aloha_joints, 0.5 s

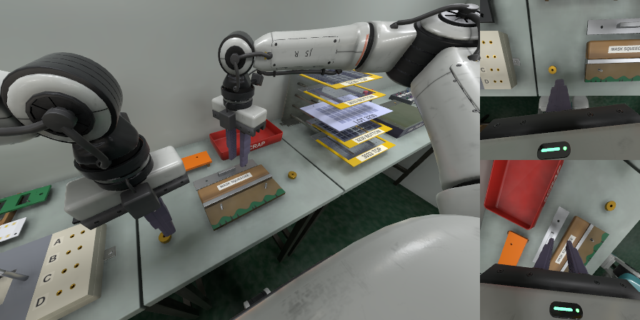R joints 115 40 -107 102 -72 86 -54, 453 -180 83, 1 0 -100, -93 -38 -1, 32. L joints 110 21 -92 115 -71 87 -77, 331 34 86, 0 0 -100, 16 -99 0, 0. Torso joints 229. Base. Camera 144 -35 402, 65 -32 -69, -44 -90 0
[1.915, 0.364, -1.601, 2.006, -1.239, 1.524, -1.348, 0.00, 2.009, 0.700, -1.861, 1.775, -1.249, 1.504, -0.942, 0.25, 0.229, 0.000, 0.000, 0.000]

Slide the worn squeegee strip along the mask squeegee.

[1.872, 0.160, -1.618, 1.814, -1.277, 1.509, -1.447, 0.00, 2.029, 1.105, -1.791, 2.110, -1.297, 1.628, -2.002, 0.00, 0.229, 0.000, 0.000, 0.000]
